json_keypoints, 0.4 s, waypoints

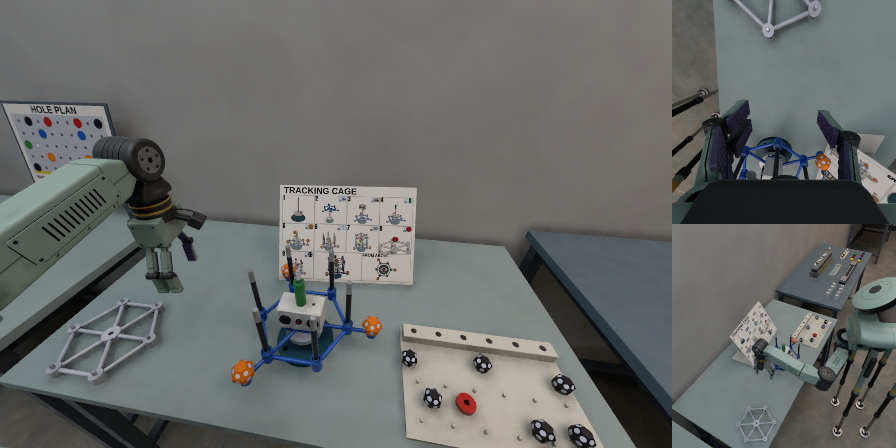R 706 206 201, -1 1 -100, 98 -21 -1, 85. Base. Camera 242 -22 581, 81 -21 -55, -25 -97 0
{"arm": {"points": [706.4, 204.7, 321.3, 654.5, 216.7, 201.7, 756.6, 194.5, 200.8]}, "base": [0.0, 0.0, 0.000]}

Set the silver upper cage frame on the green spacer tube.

{"arm": {"points": [716.4, 328.1, 243.1, 666.1, 344.7, 123.4, 765.9, 313.3, 122.9]}, "base": [0.0, -0.1, 0.000]}
